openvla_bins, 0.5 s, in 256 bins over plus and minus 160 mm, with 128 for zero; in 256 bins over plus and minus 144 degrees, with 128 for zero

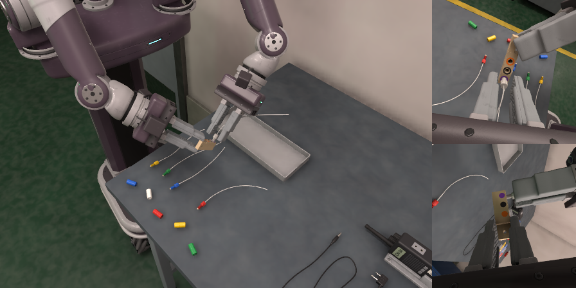R -44 -6 721, 84 43 33, 52 -82 -23, 19. L 4 -25 757, -50 84 22, -79 -55 27, 20. Camera 720, 1 -65 -76

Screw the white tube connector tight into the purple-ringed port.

128 128 128 128 128 128 1 128 128 128 156 81 116 54
